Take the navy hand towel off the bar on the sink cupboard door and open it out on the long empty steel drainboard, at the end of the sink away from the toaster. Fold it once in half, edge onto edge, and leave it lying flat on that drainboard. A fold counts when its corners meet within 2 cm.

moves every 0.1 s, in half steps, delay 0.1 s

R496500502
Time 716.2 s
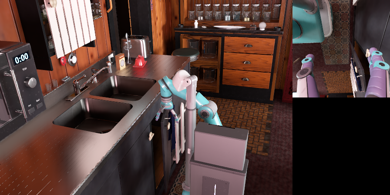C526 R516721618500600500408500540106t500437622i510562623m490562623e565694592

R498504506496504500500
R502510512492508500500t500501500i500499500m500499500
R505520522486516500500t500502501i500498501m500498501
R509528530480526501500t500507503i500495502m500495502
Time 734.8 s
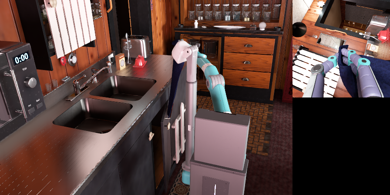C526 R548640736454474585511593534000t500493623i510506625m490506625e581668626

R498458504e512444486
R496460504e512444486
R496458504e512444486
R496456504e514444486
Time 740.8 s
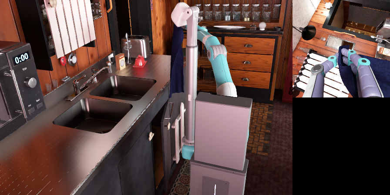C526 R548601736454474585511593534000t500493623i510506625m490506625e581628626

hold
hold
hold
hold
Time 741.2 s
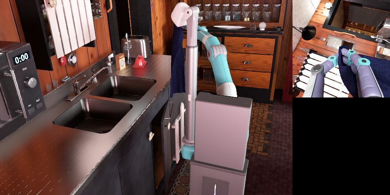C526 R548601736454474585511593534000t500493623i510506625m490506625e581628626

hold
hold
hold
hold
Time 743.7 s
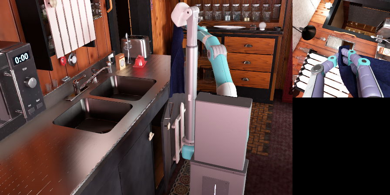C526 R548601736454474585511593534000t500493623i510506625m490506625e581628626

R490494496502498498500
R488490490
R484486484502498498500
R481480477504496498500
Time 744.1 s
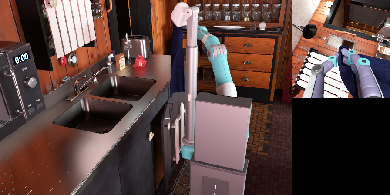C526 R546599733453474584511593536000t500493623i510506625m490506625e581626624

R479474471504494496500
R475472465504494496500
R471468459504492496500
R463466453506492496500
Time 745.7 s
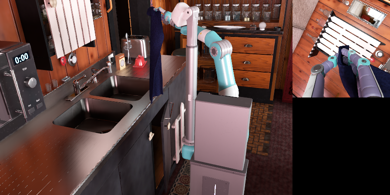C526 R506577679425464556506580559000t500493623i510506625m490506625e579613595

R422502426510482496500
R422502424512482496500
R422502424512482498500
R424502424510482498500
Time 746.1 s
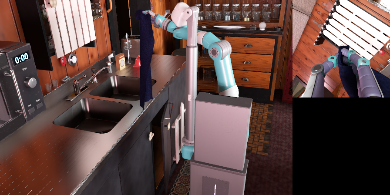C526 R490577662418462543500575566000t500493623i510506625m490506625e576613593

R424504424510482496500
R424504424510482496500
R424504424510482498500
R424506424510482500500
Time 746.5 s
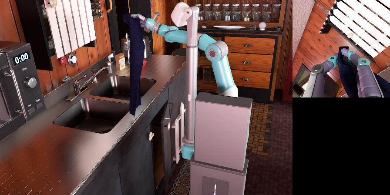C526 R475578645413461530492570571000t500494623i510506625m490506625e571614592

R424508422510482500500
R426508422508482498500
R426508420508482498500
R428510420510482500500
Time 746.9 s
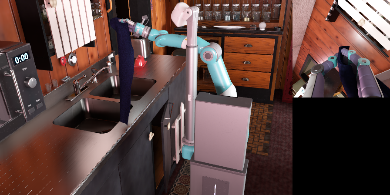C526 R460579627410460516484566574000t500494623i510506625m490506625e564616591

R426510422510482502500
R428510426508482502500
R432510428506484502500
R438510432506484502500
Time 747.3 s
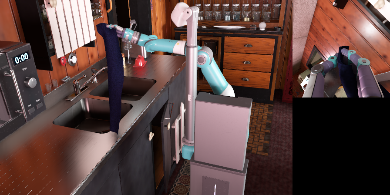C526 R446581610409458503474561575000t500494623i510506625m490506625e554621590

R444510438506486502500
R447508447506488502500
R451506453504488502500
R457506459504490500500
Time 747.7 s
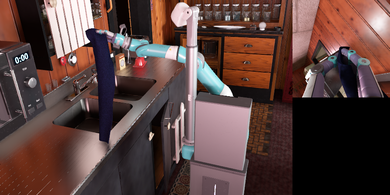C526 R436583598410457493466558574000t500494623i510506625m490506625e544627589

R461504465504492500500
R467502473502492502500
R471502479502492502500
R474500485
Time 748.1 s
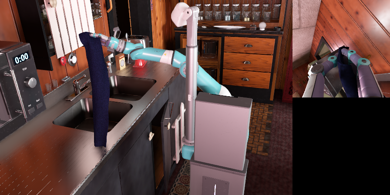C526 R431585590411456487462556574000t500494623i510506625m490506625e538632588

R478498489
R482496496500498500500
hold
hold
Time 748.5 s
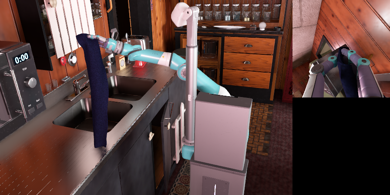C526 R429585588411456486461555573000t500494623i510506625m490506625e536634587

hold
hold
hold
hold
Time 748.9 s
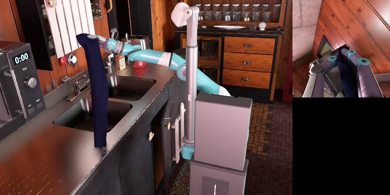C526 R429585588411456486461555573000t500494623i510506625m490506625e536634588

hold
R488494504
hold
hold
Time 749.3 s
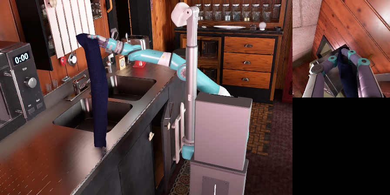C526 R429585588411456486461556573000t500494623i510506625m490506625e536634588

hold
hold
hold
hold
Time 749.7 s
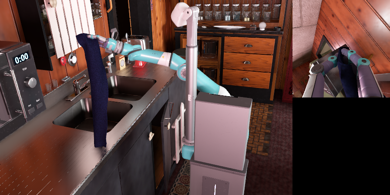C526 R429585588411456486461556573000t500494623i510506625m490506625e536634588

hold
hold
hold
hold
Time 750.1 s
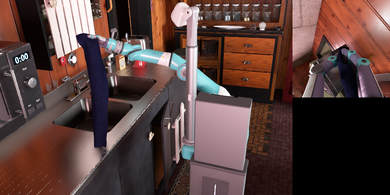C526 R429585588411456486461555573000t500494623i510506625m490506625e536634588

hold
hold
hold
hold
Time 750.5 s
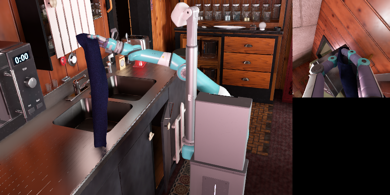C526 R429585588411456486461556573000t500494623i510506625m490506625e536634588

hold
hold
hold
hold
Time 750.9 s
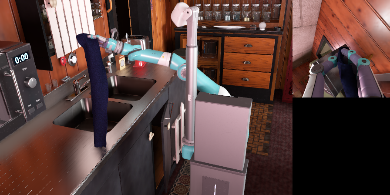C526 R429585588411456486461556573000t500494623i510506625m490506625e536634588

hold
hold
R486496504502502500500
R486498504506502500500
R488498504508504500500
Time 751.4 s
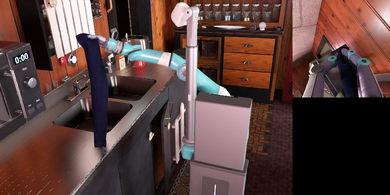C526 R429585588411456486461555574000t500494623i510506625m490506625e536634587

R488500504510504500500
R488500502514506498500
R488502502516508498500
R488502504518508500500
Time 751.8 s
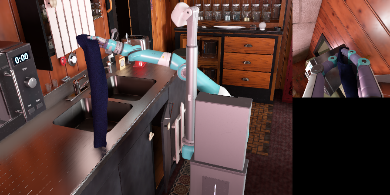C526 R429586588411457486465548580000t500494623i510506625m490506625e537633587

R490502504518506500500
R488502504516506500500
R488500502512506500500
R488498502508504500500
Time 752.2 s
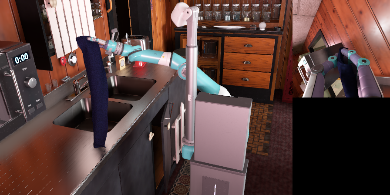C526 R429587588410458486469538587000t500494623i510506625m490506625e537633587

R490498504506502498500
R490498506504502498500
hold
hold
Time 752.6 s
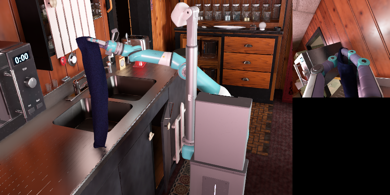C526 R429588588410459486471534589000t500494623i510506625m490506625e538632587

hold
hold
hold
hold
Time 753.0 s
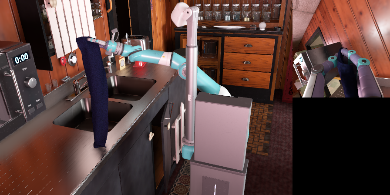C526 R429588588410459486471534589000t500494623i510506625m490506625e538632587

hold
hold
hold
hold
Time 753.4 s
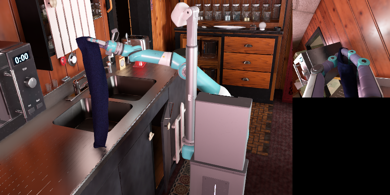C526 R429588588410459486471534589000t500494623i510506625m490506625e538632587

hold
hold
hold
hold
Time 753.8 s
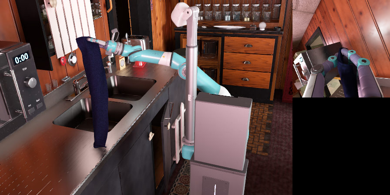C526 R429588588410459486471534589000t500494623i510506625m490506625e538632587

hold
hold
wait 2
R490492504500500502500
R490490506502502504500
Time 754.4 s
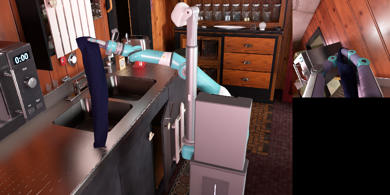C526 R429588588410459486471534589000t500494623i510506625m490506625e538632587

R490486506502502504500
R490484508502504506500
R492480510504504508500
R492480510504506508500
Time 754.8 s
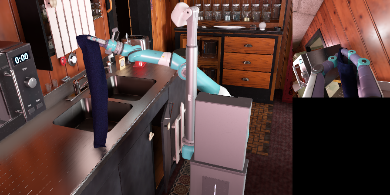C526 R429585589412455488471531591000t500494623i510506625m490506625e537633587

R492480510504506508500
R490480508504504508500
R490484508502502506500
R488488508502502504500
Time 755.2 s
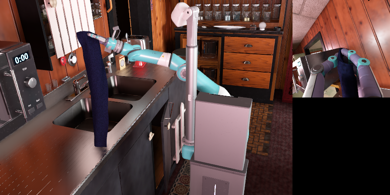C526 R430582590414451489473527592000t500494623i510506625m490506625e536634587

hold
hold
hold
hold
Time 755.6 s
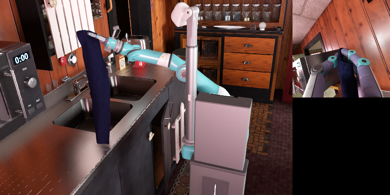C526 R430582590414450490473527593000t500494623i510506625m490506625e535635587

hold
hold
hold
hold
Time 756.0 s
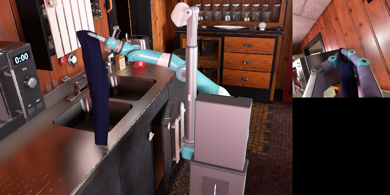C526 R430582590414450490473527593000t500494623i510506625m490506625e535635587

hold
hold
hold
hold
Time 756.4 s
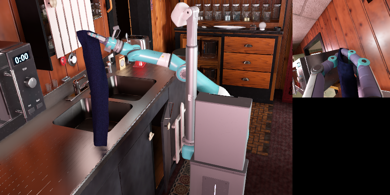C526 R430582590414450490473527593000t500494623i510506625m490506625e535635587

hold
hold
hold
hold
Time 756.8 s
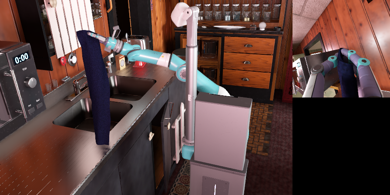C526 R430582590414450490473527593000t500494623i510506625m490506625e535635587

hold
hold
hold
hold
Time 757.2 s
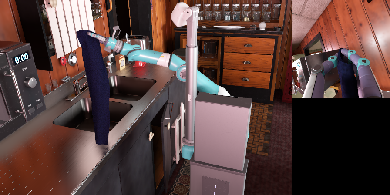C526 R430582590414450490473527593000t500494623i510506625m490506625e535635587

hold
hold
hold
hold
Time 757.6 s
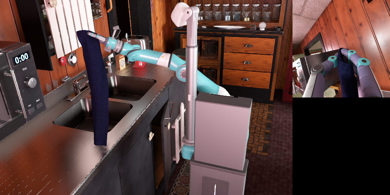C526 R430582590414450490473527593000t500494623i510506625m490506625e535635587

hold
hold
hold
hold
